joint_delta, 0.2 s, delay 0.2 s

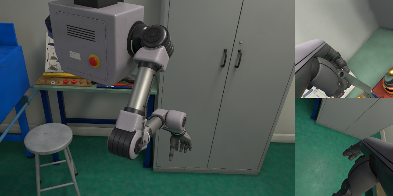R joints -50 6 130 0 -59 0, 142 -299 848, -28 -9 -96, 96 6 -29, 96, tips 15 -12 123, 26 105 124, 5 106 125, -16 106 122, -40 102 103. L joints 33 31 93 20 -88 13, 597 484 1131, 3 3 -100, -97 -26 -3, 10, tips 15 -35 123, 22 -60 124, 5 -61 125, -12 -42 56, -28 -40 52. Torso joints 565. Base. Camera -737 -622 1691, 75 41 -51, 50 -86 4

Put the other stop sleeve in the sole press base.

R499502501500501501500t500500500i500500500 L481496494496525501490t504472487i499514494m500517491r500499499l500499499 B500500500
